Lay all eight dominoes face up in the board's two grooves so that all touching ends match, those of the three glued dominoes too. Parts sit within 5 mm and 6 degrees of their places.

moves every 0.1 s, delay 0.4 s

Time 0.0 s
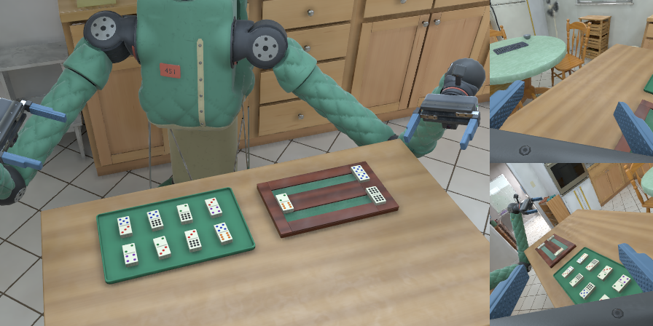C541 R404664457597520484479527406110e327760527 L601674470450524417422529555110e620769578

R499499501 L499498501
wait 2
Re502500501 Le498500500
R499499502 L499499502
Re502499503 Le496499501
Re503499503 L499499501e495499502
Re503498504 Le495497502
Re502498504 Le495498503
Re502498505 Le494498503
Re502497506 Le493497503
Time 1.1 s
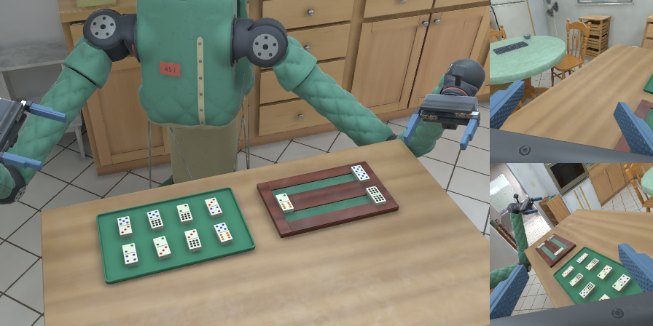C541 R404664457597520484479527406110e327759528 L601674470450524417422529555110e620769579

R499499501e502496507 Le492497504
Re502496507 Le492496505
Re503496508 Le491496505
Re503495508 Le491495505
Re502494509 Le491494506
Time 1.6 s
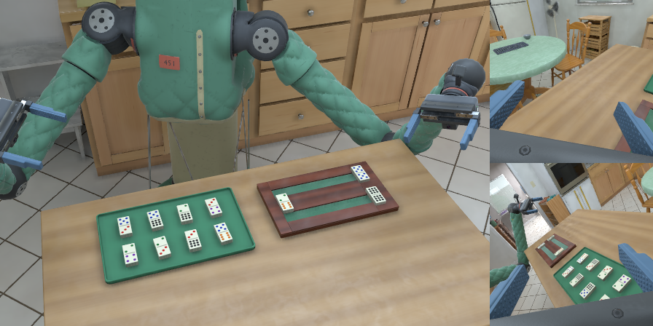C541 R404664457597520484479527406110e327758531 L601674470450524417422529555110e617768581

R499500501e502494510 Le490494506
Re503493510 L499499501e489493506
Re504492511 Le488493507
Re503491511 Le488492508
Re503491511 Le488492508
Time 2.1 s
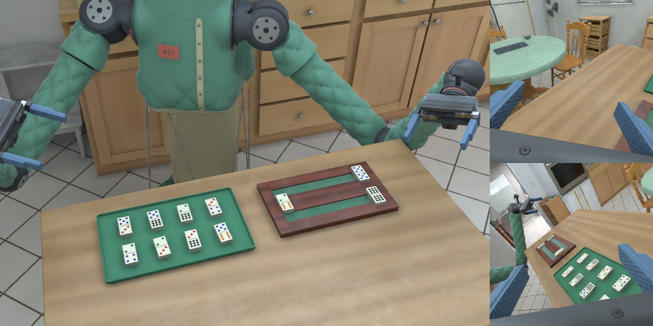C541 R404664457597520484479526406110e327755536 L601674470450524417422529555110e613765584

R498490500 L498499499
hold
hold
hold
hold
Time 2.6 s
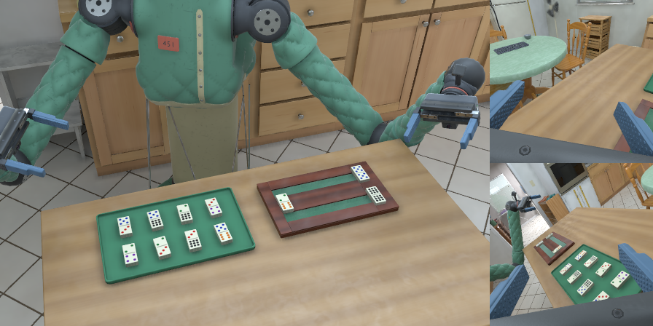C541 R404670457597520485480527406110e328755542 L601674471450524416422529555110e609763587

L499498500e504497505
Le509494511
Le512492514
Le510494512
hold
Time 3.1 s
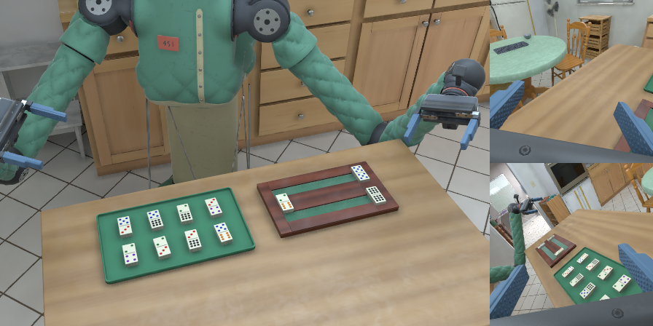C541 R404664457597520485480526406110e327752539 L601674471450524417422529555110e609763587

hold
hold
hold
Le504496503
Le512490513
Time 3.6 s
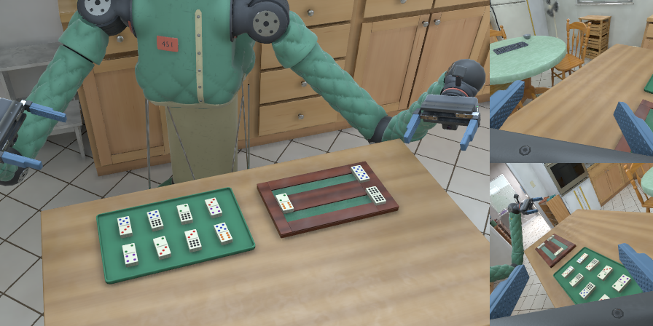C541 R404664457597520484479526406110e327752539 L601674470450524417422529555110e613760592

Le518484520
Le520481522
L499498502e520480522
Le518481519
hold
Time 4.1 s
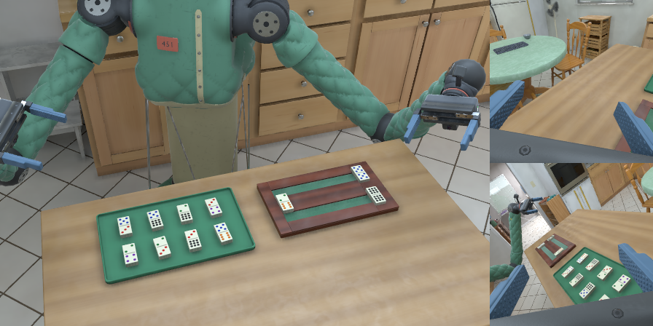C541 R404665457597520485480527406110e327752539 L601675470450524417422529555110e615758595

hold
hold
hold
hold
R499499502e502499501 Le501496501
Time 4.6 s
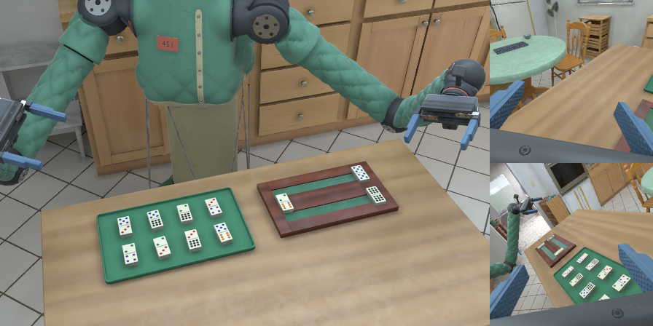C541 R404664457597520484479526406110e327752539 L601674470450524417422529555110e624750605

Re502498502 L499499501
Re503497503 Le498495502
Re503497504 Le496496501
Re503496505 Le496495502
Re503495506 Le495495502
R499500501e503495507 Le494494503
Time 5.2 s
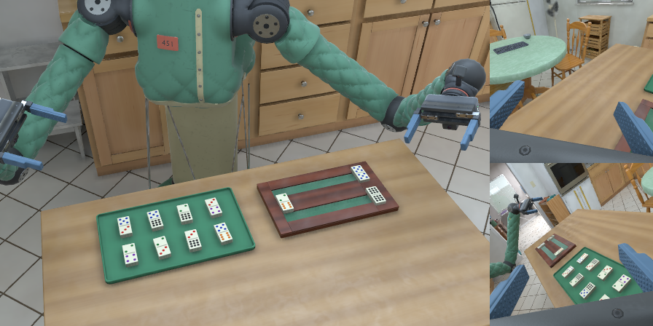C541 R404665457597520485479527406110e327752540 L601675470450524417422529555110e624749606

Re503493507 Le494493504
Re503493508 Le493492504
Re503492509 Le492491505
Re504490510 Le491490505
Re504490510 Le491490505
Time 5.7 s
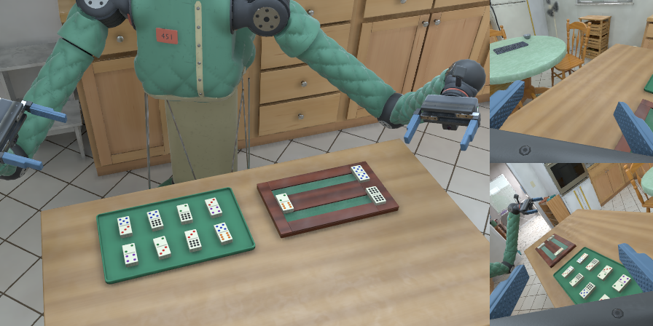C541 R404665457597520484479527406110e328749543 L601675470450524417422529555110e621747608

Re504490510 Le491489505
Re504489510 Le491489505
Re504488511 Le491488505
Re504488510 Le490488505
Re504488510 Le491488505
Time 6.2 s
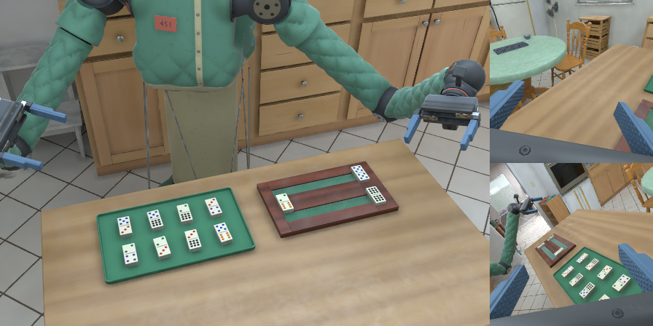C541 R404665457597520484479526406110e328745549 L601675470450523417422529555110e616743611

Re504488510 Le491488505
Re504487510 Le491487505
Re504487510 Le491486505
Re504486510 Le491486504
Re504487509 Le491487504
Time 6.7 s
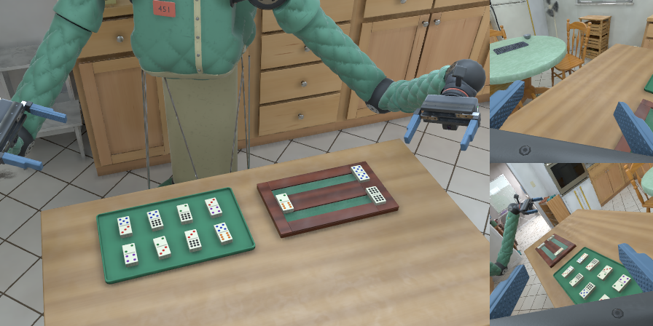C541 R404665457597520484480527406110e329739555 L601675470450524417422529555110e611738615

Re504486508 Le491487503
Re504486508 Le491486503
Re504486508 Le492485503
Re504486508 Le492486503
Re504486508 Le491486502
